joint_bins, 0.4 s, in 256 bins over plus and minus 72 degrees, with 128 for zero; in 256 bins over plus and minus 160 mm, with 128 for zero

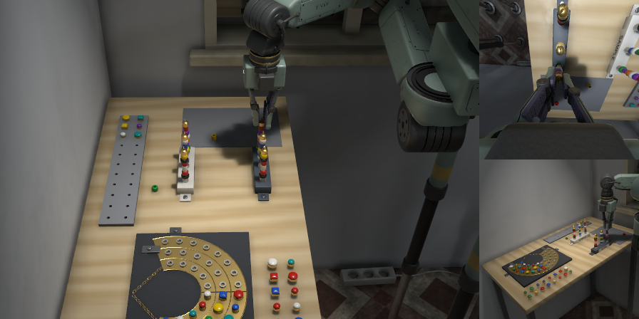R joints 91 110 -70 126 -63 93 126, 552 -132 923, 0 0 -100, 100 6 0, 11. Torso joints 581. Camera 652 953 1731, -4 -76 -65, -100 3 2

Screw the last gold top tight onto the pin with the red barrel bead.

129 130 127 128 129 126 189 1 128
